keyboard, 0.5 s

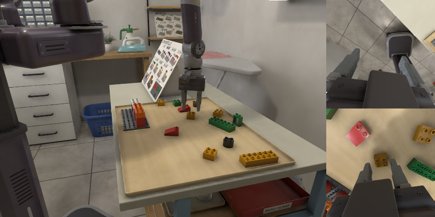R 104 310 794, -1 100 0, 97 1 -24, 45. L -411 50 1130, 0 100 -1, 68 0 -73, 94. Base. Camera 362, -1 37 93, 100 2 0

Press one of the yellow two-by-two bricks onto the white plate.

R> d1 f27 e1
